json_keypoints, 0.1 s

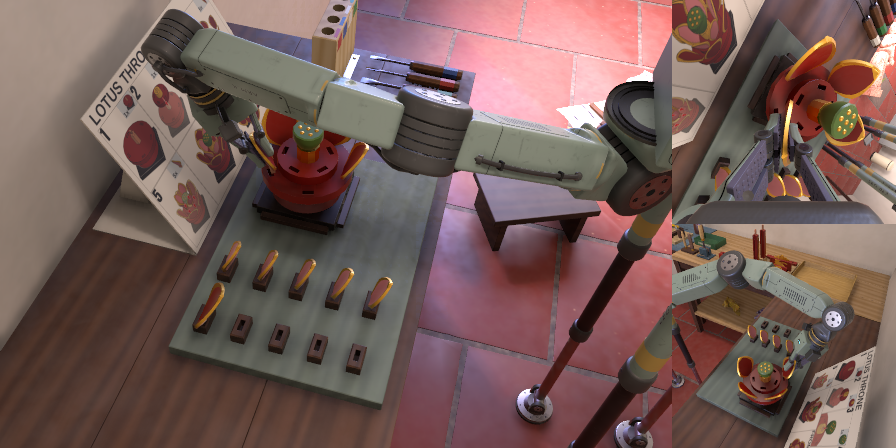R 779 49 162, -38 -23 -89, -76 -48 45, 7. Base. Camera 486 835 971, 13 -63 -76, -97 -26 5
{"arm": {"points": [825.3, 76.2, 269.4, 789.5, 55.1, 156.0, 769.0, 42.3, 168.0]}, "base": [0.0, 0.0, 0.000]}

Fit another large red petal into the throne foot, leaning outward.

{"arm": {"points": [824.2, 76.7, 265.4, 787.9, 51.1, 153.5, 773.2, 40.6, 162.5]}, "base": [-0.1, 0.1, 0.000]}
